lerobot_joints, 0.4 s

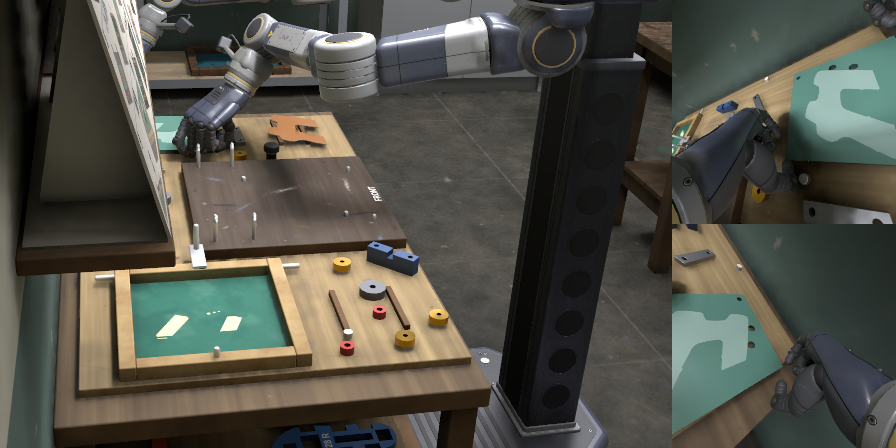R joints 34 78 -80 41 95 -55 -32, 698 -261 27, -1 4 -100, 85 52 1, 15, tips 17 25 106, 17 68 108, 6 44 74, -10 41 66, -22 39 59. L joints -8 80 -95 64 46 -86 102, 563 -71 9, 3 -2 -100, -91 -42 -1, 22, tips 16 -21 107, 17 -73 108, 6 -43 75, -9 -40 66, -22 -39 59. Torso joints 506. Base. Camera 730 1571 727, -22 -86 -46, -97 22 5
{"right_j1.pos": 34.2, "right_j2.pos": 78.2, "right_j3.pos": -80.2, "right_j4.pos": 41.0, "right_j5.pos": 95.5, "right_j6.pos": -54.6, "right_j7.pos": -31.6, "right_grip.pos": 16, "right_thumb_x.pos": 16.9, "right_thumb_y.pos": 25.5, "right_thumb_z.pos": 106.1, "right_index_x.pos": 17.3, "right_index_y.pos": 68.2, "right_index_z.pos": 107.8, "right_middle_x.pos": 6.4, "right_middle_y.pos": 43.7, "right_middle_z.pos": 74.4, "right_ring_x.pos": -10.0, "right_ring_y.pos": 40.7, "right_ring_z.pos": 65.6, "right_little_x.pos": -21.8, "right_little_y.pos": 39.5, "right_little_z.pos": 59.3, "left_j1.pos": -7.8, "left_j2.pos": 80.4, "left_j3.pos": -95.2, "left_j4.pos": 63.9, "left_j5.pos": 45.7, "left_j6.pos": -86.2, "left_j7.pos": 102.4, "left_grip.pos": 23, "left_thumb_x.pos": 16.4, "left_thumb_y.pos": -21.0, "left_thumb_z.pos": 106.7, "left_index_x.pos": 16.5, "left_index_y.pos": -72.6, "left_index_z.pos": 107.5, "left_middle_x.pos": 6.3, "left_middle_y.pos": -43.5, "left_middle_z.pos": 74.7, "left_ring_x.pos": -9.5, "left_ring_y.pos": -40.1, "left_ring_z.pos": 66.1, "left_little_x.pos": -21.5, "left_little_y.pos": -38.8, "left_little_z.pos": 59.4, "t1.pos": 506.3, "forward.pos": 0.0, "left.pos": 0.0, "turn_left.pos": 0.0}

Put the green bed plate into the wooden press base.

{"right_j1.pos": 34.2, "right_j2.pos": 78.2, "right_j3.pos": -80.2, "right_j4.pos": 41.0, "right_j5.pos": 95.5, "right_j6.pos": -54.6, "right_j7.pos": -31.6, "right_grip.pos": 16, "right_thumb_x.pos": 16.9, "right_thumb_y.pos": 25.3, "right_thumb_z.pos": 106.1, "right_index_x.pos": 17.4, "right_index_y.pos": 67.9, "right_index_z.pos": 107.1, "right_middle_x.pos": 6.4, "right_middle_y.pos": 43.7, "right_middle_z.pos": 74.8, "right_ring_x.pos": -10.0, "right_ring_y.pos": 40.6, "right_ring_z.pos": 65.7, "right_little_x.pos": -21.5, "right_little_y.pos": 39.5, "right_little_z.pos": 59.4, "left_j1.pos": -11.7, "left_j2.pos": 80.0, "left_j3.pos": -93.2, "left_j4.pos": 55.7, "left_j5.pos": 46.1, "left_j6.pos": -89.5, "left_j7.pos": 106.4, "left_grip.pos": 22, "left_thumb_x.pos": 16.9, "left_thumb_y.pos": -21.4, "left_thumb_z.pos": 106.4, "left_index_x.pos": 16.2, "left_index_y.pos": -72.6, "left_index_z.pos": 107.5, "left_middle_x.pos": 6.0, "left_middle_y.pos": -43.6, "left_middle_z.pos": 74.3, "left_ring_x.pos": -9.7, "left_ring_y.pos": -40.1, "left_ring_z.pos": 66.4, "left_little_x.pos": -21.4, "left_little_y.pos": -38.8, "left_little_z.pos": 59.3, "t1.pos": 506.3, "forward.pos": 0.1, "left.pos": -0.1, "turn_left.pos": 0.0}
